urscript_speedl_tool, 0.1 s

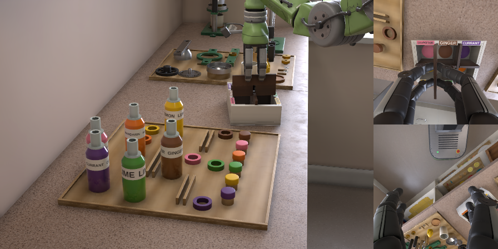R 480 372 1456, 0 100 0, -76 0 -65, 126, tips 18 -74 147, 18 74 147, -18 74 147, -18 -74 147. L 184 472 1404, 3 100 -4, 3 3 100, 0, tips 19 6 145, 18 -8 146, -18 -8 145, -18 7 145. Base. Camera 591, 0 40 92, 100 0 0

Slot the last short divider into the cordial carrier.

speedl(in_tool([0.000, 0.000, 0.000, 0.00, 0.00, 0.00]), a=5) # right
rq_move(0) # right
set_thumb([0.000, 0.000, 0.000]) # right
set_index([0.000, 0.000, 0.000]) # right
set_middle([0.000, 0.000, 0.000]) # right
set_ring([0.000, 0.000, 0.000]) # right
speedl(in_tool([0.004, 0.003, 0.010, -0.02, -0.05, 0.07]), a=5) # left
rq_move(255) # left
set_thumb([0.000, 0.000, 0.000]) # left
set_index([0.000, 0.000, 0.000]) # left
set_middle([0.000, 0.000, 0.000]) # left
set_ring([0.000, 0.000, 0.000]) # left
set_base([0.000, 0.000, 0.00])
